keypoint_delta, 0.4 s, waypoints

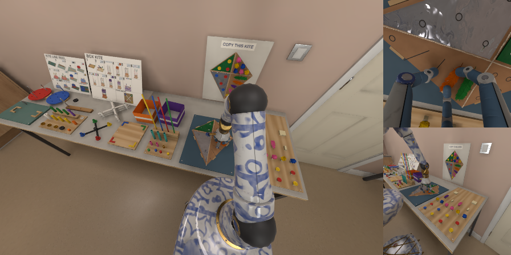R 186 749 429, 0 100 0, 44 0 90, 40, tips 0 -28 146, 24 14 146, -24 14 146. Base. Camera 1519, 0 80 60, 100 0 0

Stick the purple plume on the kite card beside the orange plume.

R508485502500499491501499509t500497501i505503500m497502501 B500500500
